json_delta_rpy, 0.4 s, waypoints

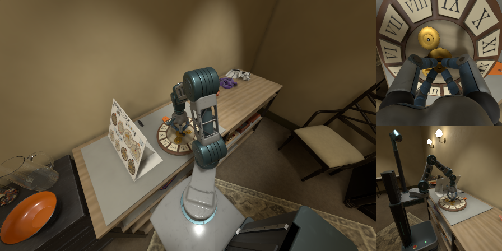R 468 -219 896, 0 0 -100, 83 -56 0, 20, tips 0 -19 157, 20 0 157, 0 20 157, -19 0 157. Base. Head -41 48. Camera 0 112 1565, 51 -44 -74, -65 -76 0

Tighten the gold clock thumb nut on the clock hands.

{"arm": {"position": {"x": 1.4, "y": 0.2, "z": 1.2}, "rotation": {"roll": 0.0, "pitch": -0.4, "yaw": -52.6}, "grip": 0.03, "thumb": {"thumb_x": 0.0, "thumb_y": 11.9, "thumb_z": -5.7}, "index": {"index_x": -16.5, "index_y": 0.0, "index_z": -8.6}, "middle": {"middle_x": 0.0, "middle_y": -17.7, "middle_z": -8.8}, "ring": {"ring_x": 18.0, "ring_y": 0.0, "ring_z": -9.1}}, "base": {"forward": 0.1, "left": 0.0, "turn_left": 0.0}}
